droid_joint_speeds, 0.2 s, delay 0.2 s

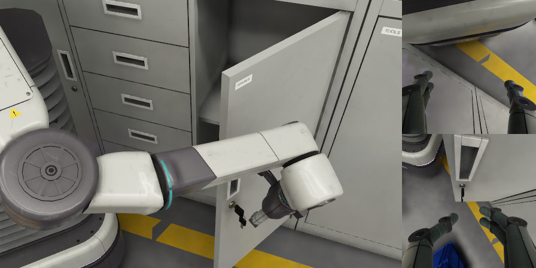R joints 24 57 -20 81 85 -73 -22, 529 -497 554, 6 44 -90, 94 27 19, 38, tips 0 -28 145, 12 27 147, -12 27 147. L joints -34 10 -11 75 -4 -25 6, 8 330 259, 0 0 -100, -98 21 0, 126, tips 0 75 146, 12 -74 147, -12 -74 147. Torso joints 138. Camera 207 -847 1223, 30 65 -70, 90 -43 0

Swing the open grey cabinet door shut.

[0.03, -0.28, 0.17, -0.24, 0.42, -0.09, 0.50, 0.70, 0.000, 0.000, 0.000, 0.000, 0.000, 0.000, 0.000, 0.000, 0.000, 0.00, 0.00, 0.00, 0.00, 0.00, 0.00, 0.00, 0.00, 0.000, 0.000, 0.000, 0.000, 0.000, 0.000, 0.000, 0.000, 0.000, 0.000]
